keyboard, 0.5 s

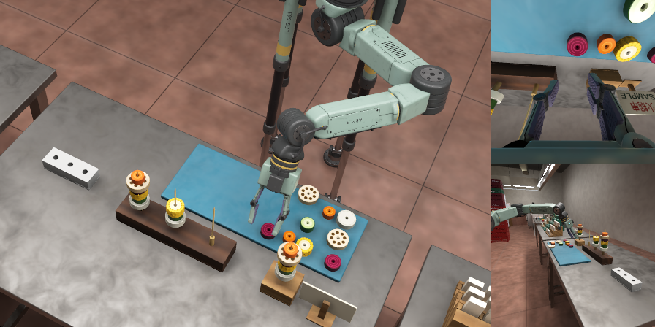R 152 1352 859, -20 86 -47, 92 1 -38, 51. Base. Camera 1457, 6 80 60, 100 -8 0

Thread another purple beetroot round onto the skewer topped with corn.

> d112 f24 s38 q5 x3
